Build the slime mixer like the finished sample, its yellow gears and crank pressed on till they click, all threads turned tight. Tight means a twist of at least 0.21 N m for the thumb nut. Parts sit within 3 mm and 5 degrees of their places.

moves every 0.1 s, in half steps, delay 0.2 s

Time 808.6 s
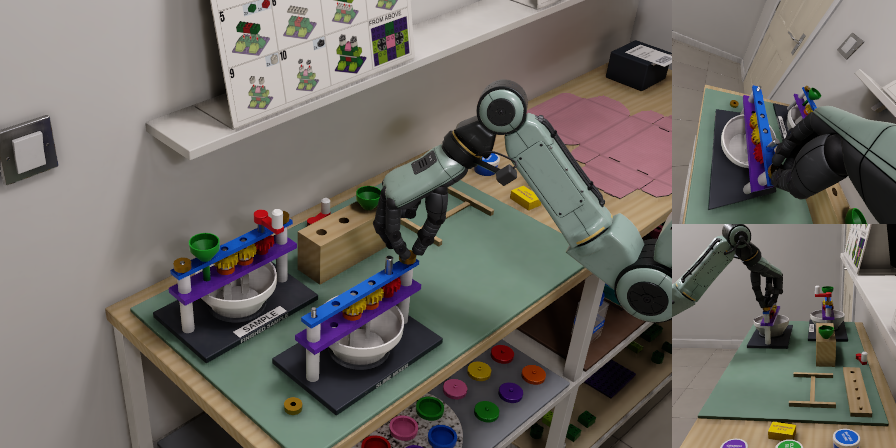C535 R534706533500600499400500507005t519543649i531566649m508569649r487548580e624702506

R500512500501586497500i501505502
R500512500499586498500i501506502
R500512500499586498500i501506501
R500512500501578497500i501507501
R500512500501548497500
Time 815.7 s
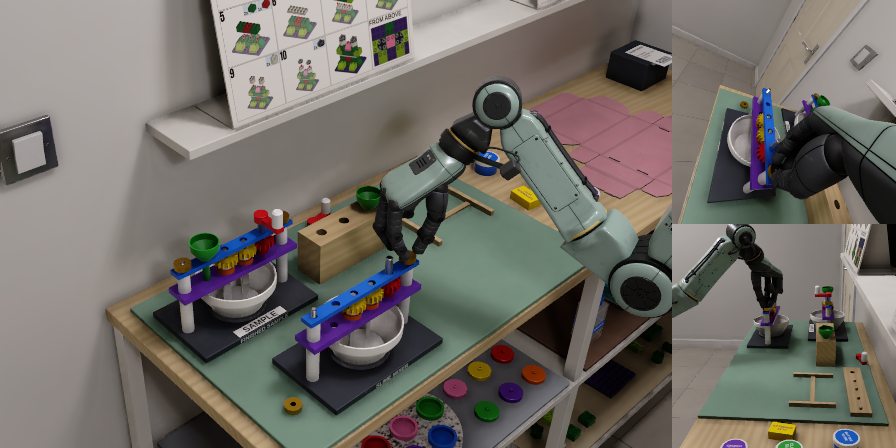C535 R534706533500600501408501460007t519543649i531569650m509570650r487548580e618700513

R500510500497508499500
R502510499499556498500m500501501
R503510498501584497500
R503510498501590497500
R502510499499588498500m501501502
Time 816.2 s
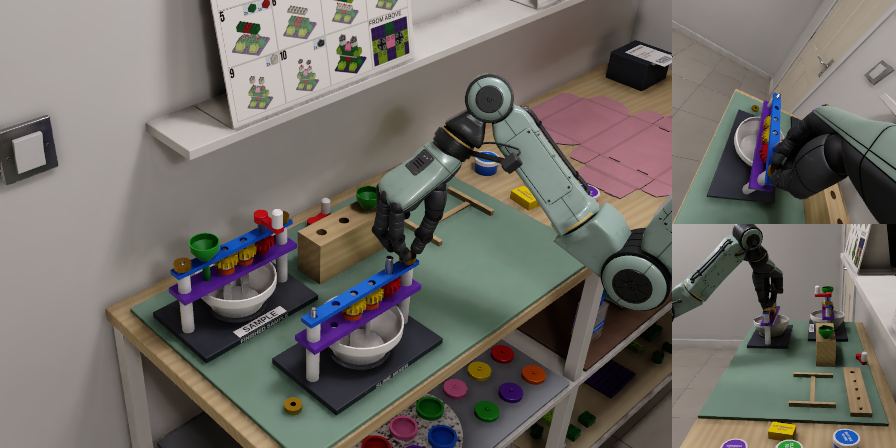C535 R534706533500600500403500477007t519543649i531569650m508569649r487548580e621701510

R502510499499586498500
R503510498500584500500
R502510496500584500500
R501510497499584498500
R500510496499584498500m500502503
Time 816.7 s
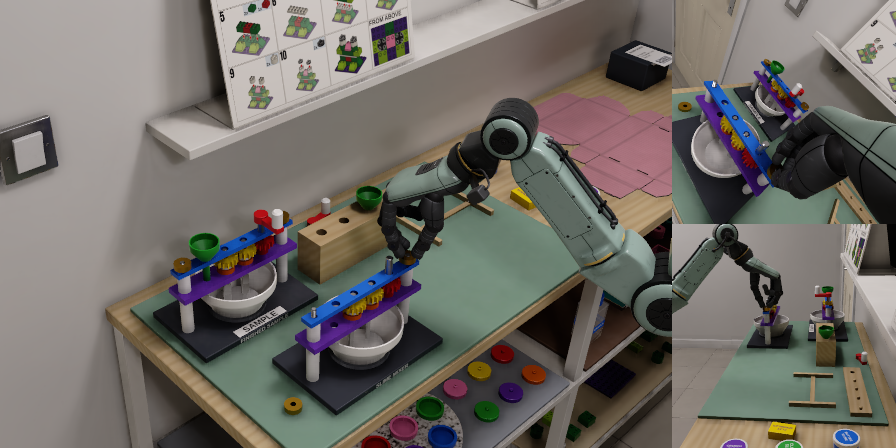C535 R534706533499600500415500553006t519543649i531568650m508568649r487548580e626703501

R500510496499574498500
R501510497499544498500
R501510497
Rm500504503
hold
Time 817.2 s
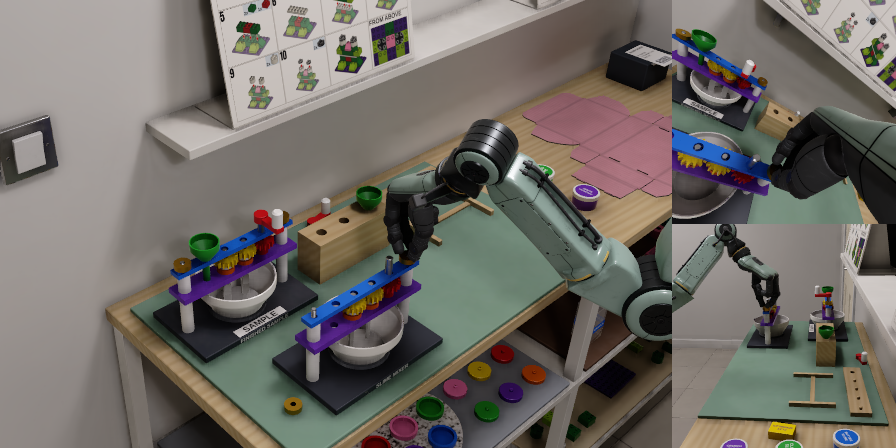C535 R534706533500600500452500587006t519543649i531568650m508567650r487548580e619702499

R501508497
R501504497
R501500497500490500500m501504502
R502500499500458500500
R501500502498428501500
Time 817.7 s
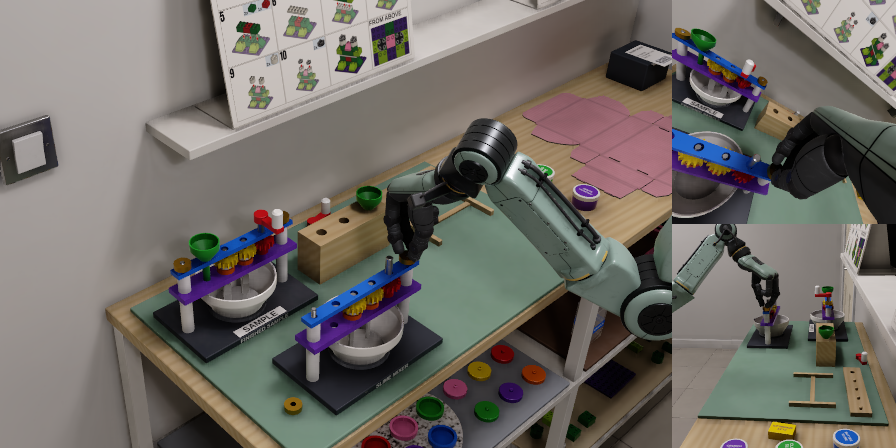C535 R534706532500600500449500586007t519543649i531569650m508568651r487548580e619702499

R502500503498418501500m500504501
R502502503498416501500
R499502503499416503500
R499502503499416503500
R499500503498418501500m500502501
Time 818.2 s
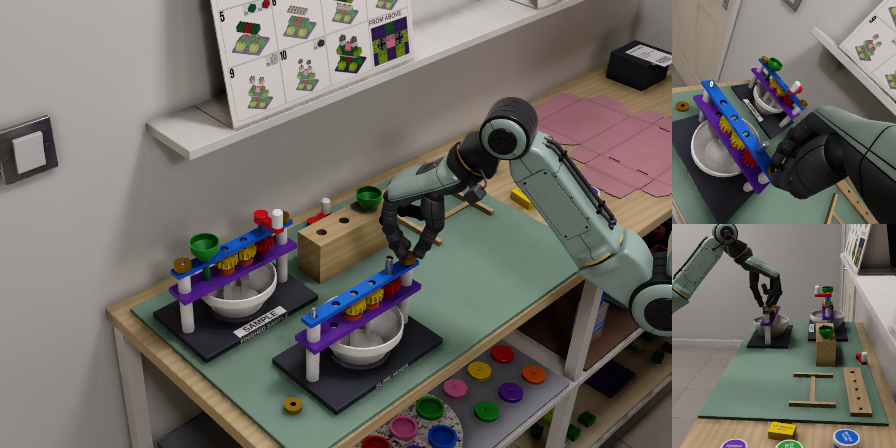C535 R534706533501600500404501528007t519543649i531568650m508570650r487548580e625703504

R499500503500416500500
R498502504500410500500m500501500
R499504503497418499500
R498508501497454499500
R500512500499498498500
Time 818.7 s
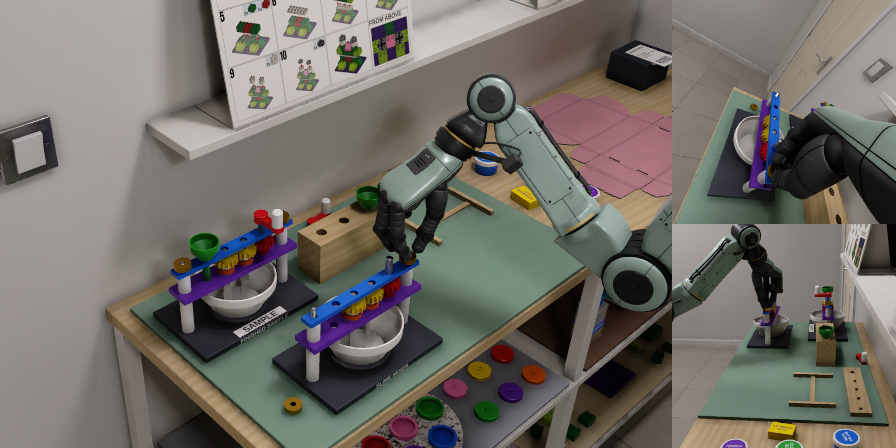C535 R534706533500600501413500450007t519543649i531568650m508570650r487548580e616699515

R502512499501546497500i500501500m501500500
R503512498501582497500
R502512499500592500500
R502512499500588500500i500503501m500499501
R503510498501586497500
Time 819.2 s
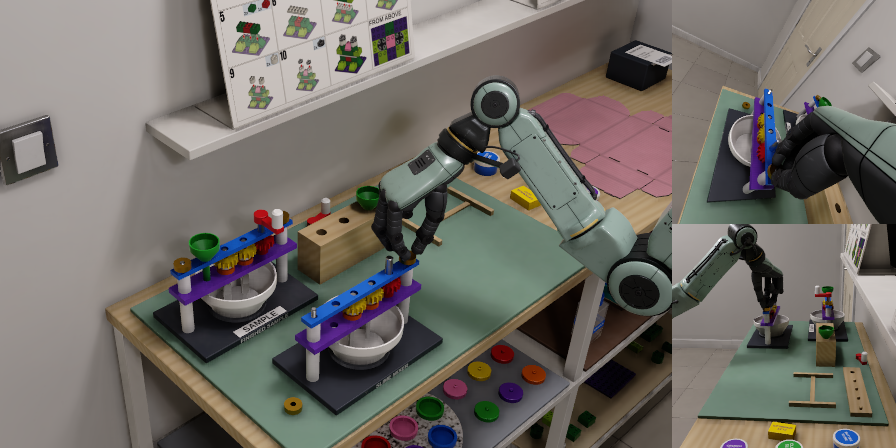C535 R534706533500600500400500491006t519543649i531567649m509570650r487548580e622702508

R502510496501584497500m499499501
R501512497499584498500i500503501
R501512497499584498500
R501512497501584497500
R501510497501580497500
